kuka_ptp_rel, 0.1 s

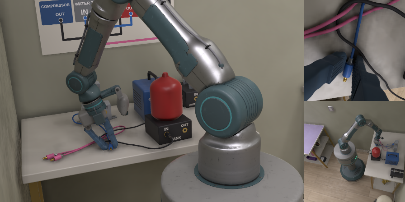R joints -54 40 108 -19 46 -124, 355 351 12, 7 -31 -95, 21 -93 32, 16. Torso joints 130. Base. Camera -913 108 606, 94 8 -33, 6 -100 -5

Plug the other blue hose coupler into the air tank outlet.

PTP_REL {A1 0.12, A2 0.30, A3 -0.55, A4 0.56, A5 0.64, A6 -0.37}
GRIP(0.1)
